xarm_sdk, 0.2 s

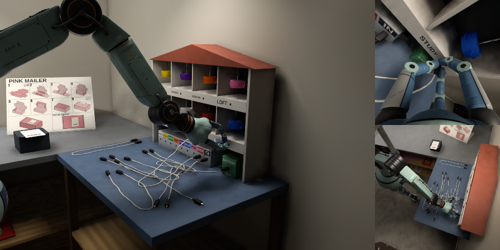R 718 -187 126, 86 -11 -49, 14 -89 44, 6, tips 0 -5 143, 10 5 146, -9 15 145. Base. Camera -17 -975 454, 58 78 -24, 80 -59 1
arm.set_servo_cartesian([717.6, -187.0, 126.0, 138.1, -48.5, 42.8])
arm.set_gripper_position(37)
arm.move_thumb(0.0, -4.7, 143.0)
arm.move_index(10.1, 4.6, 146.3)
arm.move_middle(-9.0, 14.9, 145.5)
base.move(0.0, 0.0, 0.0)

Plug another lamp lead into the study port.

arm.set_servo_cartesian([719.1, -190.3, 126.0, 138.1, -48.5, 47.8])
arm.set_gripper_position(16)
arm.move_thumb(0.0, 10.6, 132.6)
arm.move_index(8.6, 3.7, 145.4)
arm.move_middle(5.8, -5.7, 132.7)
base.move(0.0, 0.1, 0.0)
